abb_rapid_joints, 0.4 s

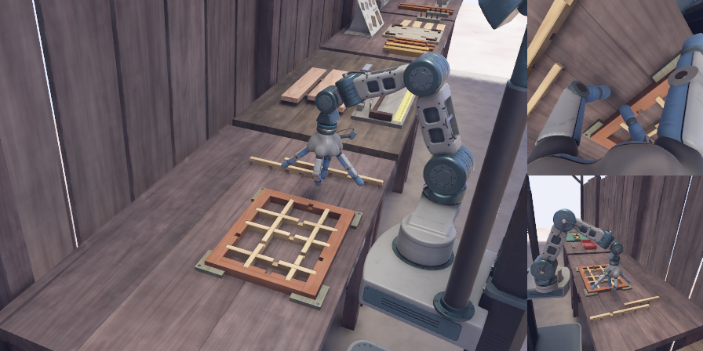R joints 86 -86 17 107 -2 56 -98, 437 -160 75, -1 2 -100, -16 99 2, 30, tips 0 -24 158, 124 0 138, 0 25 157, -123 0 139. Torso joints 536. Base. Camera -117 1122 876, 44 -74 -50, -85 -53 4
MoveAbsJ [86.1,-85.7,17.0,107.2,-2.3,56.3,-97.7], vmax, fine, tool0;
g_MoveTo 30.3;
Set_thumb [0.0,-24.4,157.8];
Set_index [123.7,0.0,138.5];
Set_middle [0.0,24.9,157.0];
Set_ring [-123.5,0.0,138.7];
Set_torso [535.6];
Set_base [0.0,0.0,0.0];

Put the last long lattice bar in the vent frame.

MoveAbsJ [88.2,-71.1,22.9,98.9,-0.9,58.2,-115.0], vmax, fine, tool0;
g_MoveTo 30.4;
Set_thumb [0.0,-24.3,157.8];
Set_index [123.9,0.0,138.1];
Set_middle [0.0,24.8,156.9];
Set_ring [-123.7,0.0,138.3];
